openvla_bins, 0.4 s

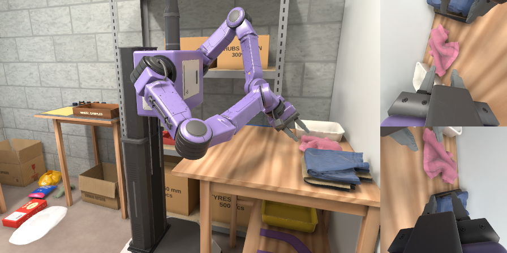R 402 25 946, 74 63 25, 67 -64 -36, 39. L 417 -11 1071, 70 72 0, -69 67 25, 39. Base. Camera 393, -1 -96 -28

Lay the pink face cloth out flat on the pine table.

134 125 134 143 161 163 105 144 123 136 134 117 152 107 128 128 128
